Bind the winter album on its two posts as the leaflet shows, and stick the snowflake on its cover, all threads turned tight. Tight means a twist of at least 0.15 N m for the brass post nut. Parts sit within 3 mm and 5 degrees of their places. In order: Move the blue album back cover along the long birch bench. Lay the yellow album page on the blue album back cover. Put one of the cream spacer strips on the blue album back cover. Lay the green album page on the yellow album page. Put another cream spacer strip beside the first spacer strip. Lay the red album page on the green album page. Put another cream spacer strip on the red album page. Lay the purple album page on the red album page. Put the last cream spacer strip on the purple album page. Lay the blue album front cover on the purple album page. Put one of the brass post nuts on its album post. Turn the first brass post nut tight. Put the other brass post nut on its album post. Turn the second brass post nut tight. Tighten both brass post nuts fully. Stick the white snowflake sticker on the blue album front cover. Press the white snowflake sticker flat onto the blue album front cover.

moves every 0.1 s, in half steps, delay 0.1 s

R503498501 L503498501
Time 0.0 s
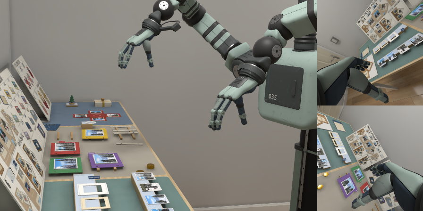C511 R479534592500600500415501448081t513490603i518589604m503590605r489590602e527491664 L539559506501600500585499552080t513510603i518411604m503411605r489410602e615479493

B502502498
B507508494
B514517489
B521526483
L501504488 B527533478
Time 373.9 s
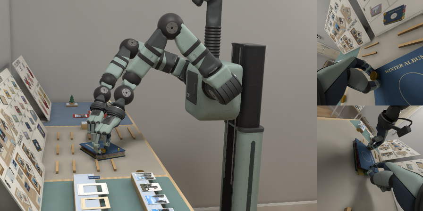C511 R439612644498598479488479403000t528566579i524592602m505534554r492531549e462530732 L451607599500600500552500585033t515483604i518436605m505439604r491465549e505503626

Lt499501500i501501500r500501504
Li501502500r500501504
L500492500m500501500
L500478500t499499500r500500502
L506464495500504500500
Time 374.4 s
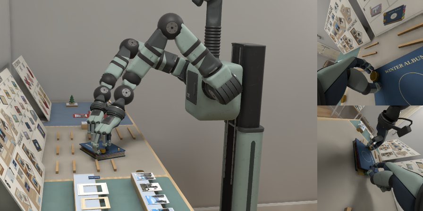C511 R439612644498598479488479403000t528566579i524592602m505534554r492531549e463530732 L451606599500600500552500585038t513486604i520436605m505436605r491466555e506502626

L518456482500508500500
Ri498487503 L538462460500516500500
L558480435500524500500
L570494420500530500500
L577500415500534500500
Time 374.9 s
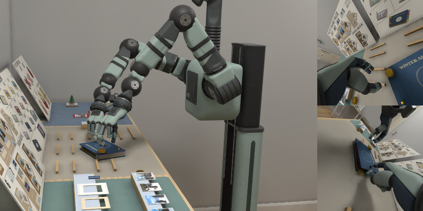C511 R439612644498598479488479403000t528566579i524592602m505534554r492531549e462530732 L460599589500600500563500578037t512485604i520436605m505436605r491466555e520494614

L578500416500534500500
L578500418498534501500
L570504424498532501500e588514429
L564514434499528498500e558514455
L544520453499520498500e516510479
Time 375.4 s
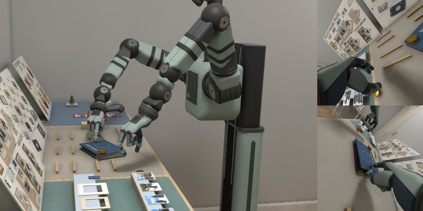C511 R439611644497598479488479403000t528566579i524592602m505534554r492531549e462530732 L479599568499600501583500556037t512485604i520436605m505436605r491466555e543496594

R500518509 L522526476498512501500e482510491
L507524492e472508498
hold
Ri499488504 L501502502
hold
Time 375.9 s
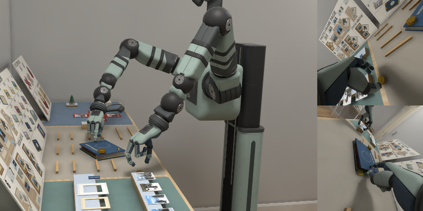C511 R439612644498598479488479403000t528566579i524592602m505534554r492531549e462530732 L484604563500600500587500550037t512485604i520436605m505436605r491466555e540497593

R502516508
hold
hold
Ri498488503 L499500503
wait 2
L501498502
hold
L501500502
L503510501
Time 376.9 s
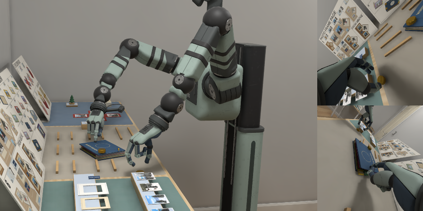C511 R439611644498598479488479403000t528566579i524592602m505534554r492531549e462530732 L484604563500600500587500550037t512485604i520436605m505436605r491466555e540497593

Ri498489503 L503520501501500497500e477508498
L503526501e462512500
L503528501500498500500e467514496
L503528501e481518487
L503522501
